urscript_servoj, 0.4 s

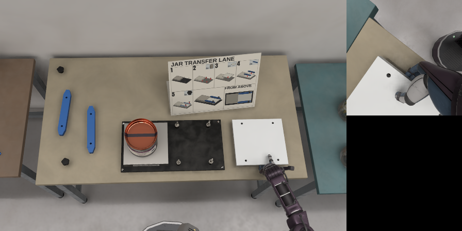R joints 45 78 -59 101 62 -58 -152, 497 -421 22, 88 -6 -47, -48 -7 -88, 21, tips 12 20 104, 17 57 105, 4 52 105, -11 53 103, -23 56 92. Torso joints 654. Base. Camera 41 35 1608, 38 0 -93, 6 -100 3
servoj([0.7796, 1.3607, -1.0383, 1.7684, 1.0826, -1.0109, -2.6500])
rq_move(187)
set_thumb([0.012, 0.020, 0.104])
set_index([0.017, 0.057, 0.105])
set_middle([0.004, 0.052, 0.105])
set_ring([-0.011, 0.053, 0.103])
set_little([-0.023, 0.056, 0.092])
set_torso([0.654])
set_base([0.000, 0.000, 0.0000])

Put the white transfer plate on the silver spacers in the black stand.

servoj([0.6899, 1.4270, -1.0450, 1.8435, 0.9114, -0.7923, -2.4630])
rq_move(200)
set_thumb([0.013, 0.027, 0.103])
set_index([0.017, 0.054, 0.104])
set_middle([0.004, 0.047, 0.105])
set_ring([-0.011, 0.046, 0.102])
set_little([-0.023, 0.054, 0.092])
